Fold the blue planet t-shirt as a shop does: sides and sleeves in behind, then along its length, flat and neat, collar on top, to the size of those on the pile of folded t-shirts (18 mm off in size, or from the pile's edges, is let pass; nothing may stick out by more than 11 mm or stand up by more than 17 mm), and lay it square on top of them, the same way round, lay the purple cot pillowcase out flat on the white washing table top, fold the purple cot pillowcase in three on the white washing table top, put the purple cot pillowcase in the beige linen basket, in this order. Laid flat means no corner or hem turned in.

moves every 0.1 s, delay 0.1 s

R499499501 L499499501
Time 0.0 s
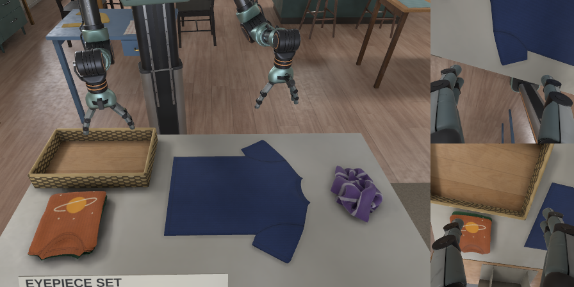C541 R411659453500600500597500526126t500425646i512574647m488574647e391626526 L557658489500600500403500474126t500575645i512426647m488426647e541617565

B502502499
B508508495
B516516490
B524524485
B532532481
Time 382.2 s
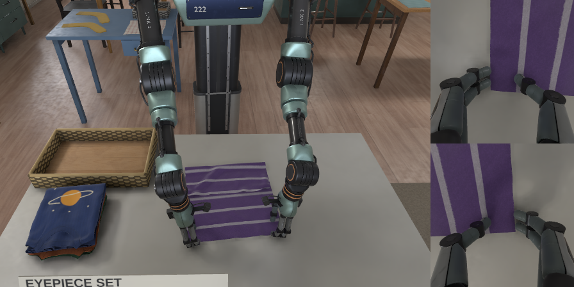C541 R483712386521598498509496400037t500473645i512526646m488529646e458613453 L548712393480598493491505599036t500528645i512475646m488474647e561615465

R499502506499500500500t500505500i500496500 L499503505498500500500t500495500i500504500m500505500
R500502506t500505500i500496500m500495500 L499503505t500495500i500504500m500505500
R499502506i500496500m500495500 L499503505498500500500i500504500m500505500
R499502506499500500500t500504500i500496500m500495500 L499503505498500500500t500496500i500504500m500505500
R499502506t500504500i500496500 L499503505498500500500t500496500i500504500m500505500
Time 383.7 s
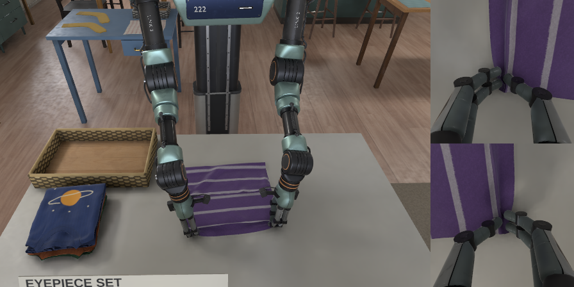C541 R482712390521597491509489401002t500492645i512510647m488512647e458620466 L547712397481597483492516598001t500510645i512491647m488493647e558622479

Rt500504500i500495500m500495500 Lt500495500i500505500m500506500
Rt500504500i500495500m500495500 Lt500495500i500506500
Rt500505500i500494500m500494500 Lt500500499i500506499m500501499
Rt500501499i500493499m500494499 Lt500495498i500504498m500506498
Rt500501499i500493499m500493499 Lt500491496i500507496m500510496
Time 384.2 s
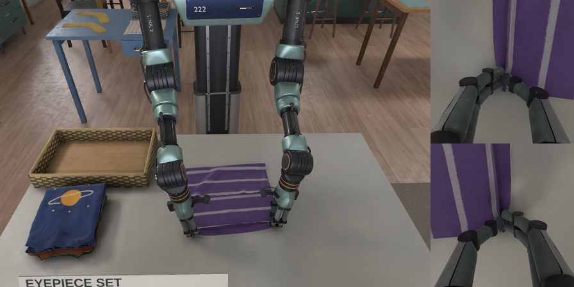C541 R482712390521597490509488401000t500494647i512506648m488509648e458620466 L547712397481596482491516598000t500509646i512495648m488495648e558622479

Rm500492499 Lt500487494i500509495m500512495
R499503504m500492499 Lt500487494i500509496m500512495
Rt500505498i500495498m500495498
Rt500509496i500493496m500493496
Rt500513494i500490495m500489495
R499502505500500499500t500514494i500489495m500488495 L501502504
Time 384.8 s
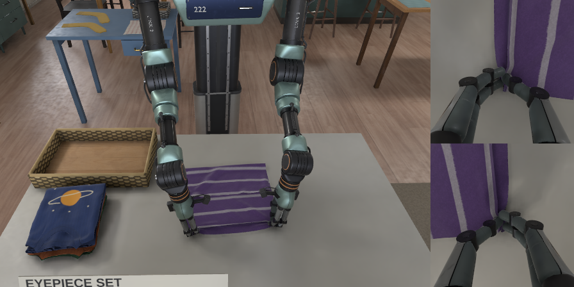C541 R482712390522597490509488401000t500493646i512502647m488508648e458620466 L547712397481596482491516598000t500508646i512497646m488495648e558622479

R499500505 L501500505
R499498506499500499500t500513494 L500498505500500501500
R499495506498500499500 L500495505
R499493508497500498500 L501492505
R499490508497500498500t500510495i500494497m500490495 L500489506499501500500t500490496i500505498m500509496
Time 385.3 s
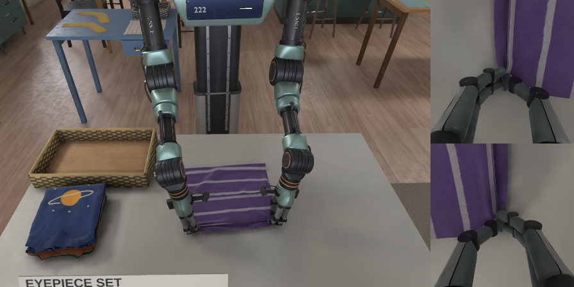C541 R482711391523596488508486401000t500495646i512499646m488507648e457622470 L547711398480596482491516598000t500507645i512499645m488495648e558622481

R498488509498500498500t500507497i500497499m500492497 L499488508499501501500t500494498i500501500m500507497
R499487510498499498500t500506497m500493497 L499487509499500502500
R499486513499499498500 L500486512499500502500
R499484516500500497500 L499484515500500502500
R498483517 L499484517500501502500
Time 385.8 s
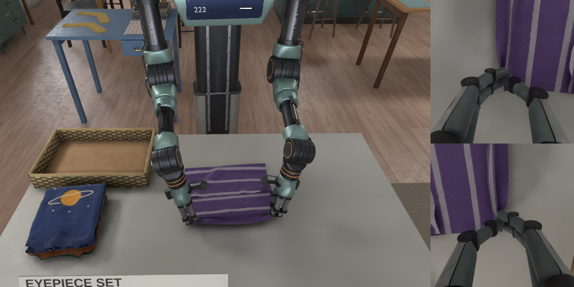C541 R482705396527595485508482402000t500494646i512500647m488507648e456625480 L547705402477596481492518598000t500507646i512499646m488495648e558625489

R498484518500499498500 L498484518500501502500
R499485517500499498500 L499485517500500502500
R499487515 L499487515500500502500
R499492509501500499500 L499492509
hold
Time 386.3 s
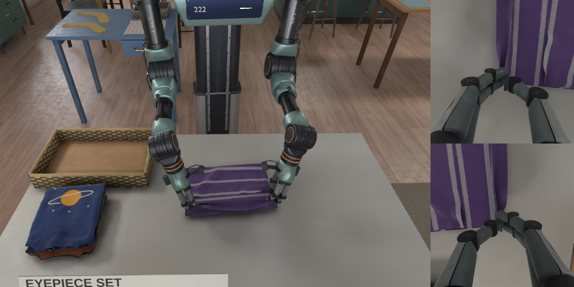C541 R481697404530594485508482402000t500494646i512499646m488507648e455626490 L546697410474595481492517598000t500507646i512499646m488495648e557626499

hold
hold
hold
hold
hold
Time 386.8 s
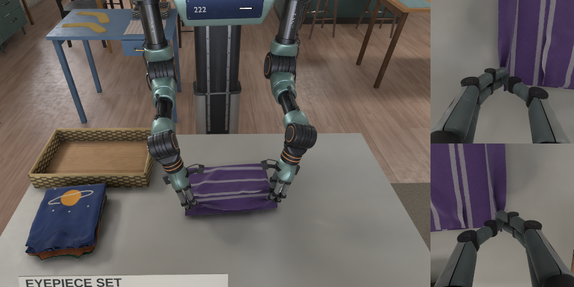C541 R481697404531594486508483402000t500494646i512499646m488507648e455626490 L546697410474595481492517598000t500507646i512499646m488495648e557626499

hold
hold
hold
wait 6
R499495505499500500500 L500494505499500501500
R499489509499500499500 L500489510
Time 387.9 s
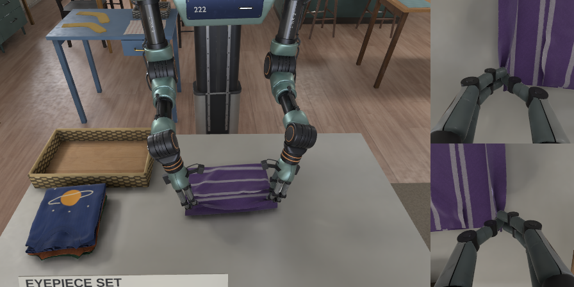C541 R481697404531594486508483402000t500494646i512499646m488507648e455626490 L546697410474595481492517598000t500507646i512499646m488494648e557626499

R499486513498500498500 L500486513498500501500
R499485514498500498500 L499486514498500501500
R498486515498499498500 L498486515498501502500
R498486516499499498500 L498486516498501502500
R498488517499499498500 L499488517498500502500
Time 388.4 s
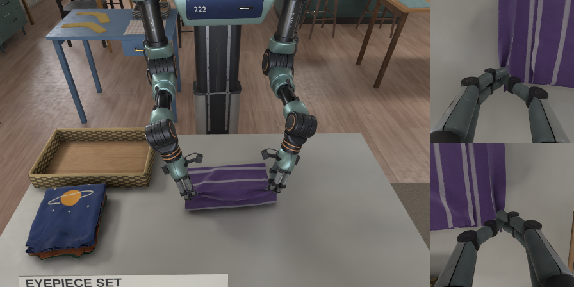C541 R481692409533593484508480402000t500494646i512499646m488507648e454627498 L546692415472594479492520598000t500507646i512499646m488494648e556627507

R499489517498500498500 L499490518498500502500
R499492519498500497500 L499492519497501502500
R498495520498499497500 L498494519497501502500
R497499521497499498500 L498498520497500501500
R498502520497500499500 L498502520498500501500
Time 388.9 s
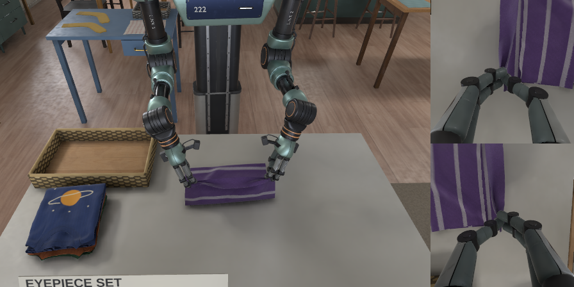C541 R480686419537591481508477403000t500494646i512499646m488507648e452626509 L545686425468591475492524597000t500507646i512500646m488494648e556626519

R498506520498500500500 L498506521498500500500
R499509520498500500500 L499509521497500500500
R498512521497500500500 L498512521497500500500
R498513521497500499500 L498513521497500500500
R498513521497500500500 L498514521498500500500
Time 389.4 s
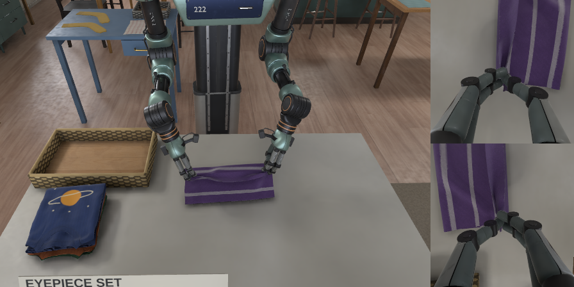C541 R479690429538590477508472404000t500494646i512499646m488507648e451624521 L544690435468590471492528596000t500507646i512500646m488494648e555623530

R498513520498500500500 L498513520498500499500
R498512520498500500500 L499513519498500499500
R498512519 L498512519
R498512519499500500500 L499512518499500500500
R499512518499500500500 L498511518499500500500
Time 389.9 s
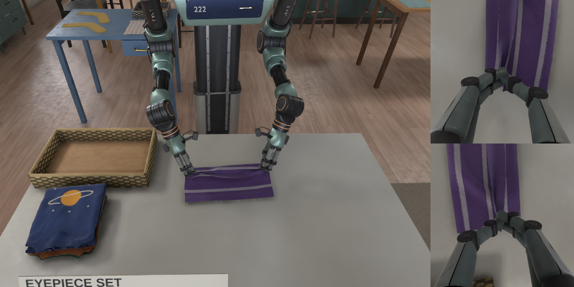C541 R478697439538589474508468406000t500494646i512499646m488507648e450620530 L544697445469589468492532595000t500507646i512500646m488494648e554620539

R499511516499500500500 L499511517498500500500
R499510515499500500500 L498511515
R498510514 L499511514
R499510513499500500500 L499509512499500500500
R499509511 L499508512
